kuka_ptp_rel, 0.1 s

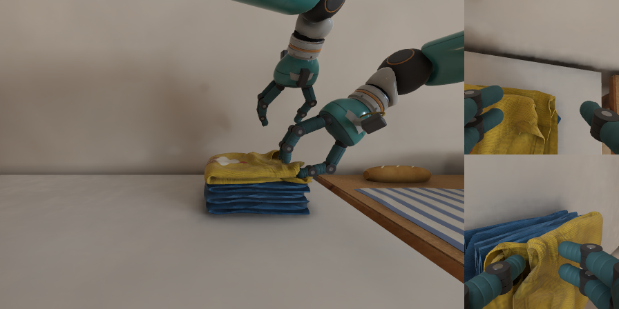R joints 97 76 -75 99 132 -49 -66, 538 -120 899, 4 73 -69, -8 69 72, 29, tips 0 -23 145, 12 23 147, -12 23 147. L joints 130 14 -83 55 -112 81 -11, 661 -122 989, 61 7 -79, 12 -99 0, 69, tips 0 44 146, 12 -42 147, -12 -43 147. Torso joints 394. Base. Head 0 10. Camera 190 0 977, 99 0 -17, 0 -100 0

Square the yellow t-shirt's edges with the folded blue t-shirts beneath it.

R: PTP_REL {A1 -0.18, A2 -0.08, A3 0.01, A4 -0.05, A5 -0.06, A6 0.10, A7 -0.11}
R: GRIP(30.3)
L: GRIP(69.8)
